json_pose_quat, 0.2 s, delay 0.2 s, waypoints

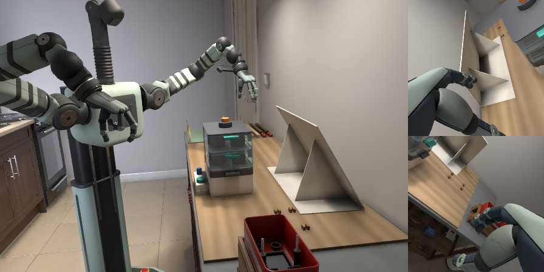R 475 -292 296, 1 0 -100, 87 49 0, 49, tips 13 8 104, 20 70 105, 6 70 105, -9 33 55. L 434 432 306, 1 -1 -100, -92 39 -1, 81, tips 12 10 103, 20 -89 104, 5 -90 106, -8 -34 56. Base. Camera 1087 -754 462, -59 78 -23, 80 59 -6
{"right": {"position": [0.475, -0.292, 0.296], "rotation": [0.003, 0.505, 0.863, 0.001], "gripper": 0.049, "thumb": [0.013, 0.008, 0.104], "index": [0.020, 0.070, 0.105], "middle": [0.006, 0.070, 0.105], "ring": [-0.009, 0.033, 0.055]}, "left": {"position": [0.434, 0.432, 0.306], "rotation": [0.001, -0.554, 0.832, -0.005], "gripper": 0.081, "thumb": [0.012, 0.010, 0.103], "index": [0.020, -0.089, 0.104], "middle": [0.005, -0.090, 0.106], "ring": [-0.008, -0.034, 0.056]}, "base": [0.000, 0.000, 0.000]}

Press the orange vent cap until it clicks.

{"right": {"rotation": [0.002, 0.505, 0.863, 0.001], "index": [0.021, 0.069, 0.105], "middle": [0.006, 0.070, 0.106]}, "left": {"position": [0.430, 0.454, 0.308], "rotation": [0.001, -0.554, 0.833, 0.000], "thumb": [0.013, 0.011, 0.104], "index": [0.020, -0.089, 0.105], "middle": [0.005, -0.090, 0.105]}}
